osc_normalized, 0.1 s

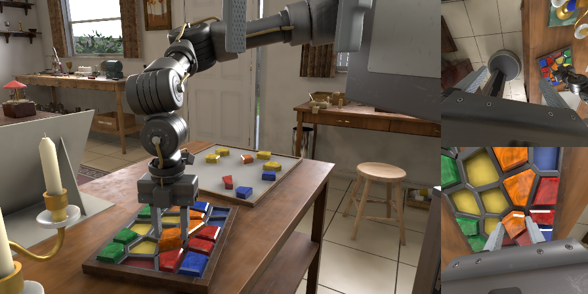R 505 -148 54, -1 0 -100, -95 32 1, 46. L 401 149 418, 0 0 -100, 49 -87 0, 110. Base. Camera 506 419 406, -17 -94 -29, -98 18 0

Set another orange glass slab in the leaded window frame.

[-0.001, -0.002, -0.021, 0.000, 0.000, 0.000, 0.35, 0.000, 0.000, 0.000, 0.000, 0.000, 0.000, -1.00, 0.000, 0.000, 0.000]
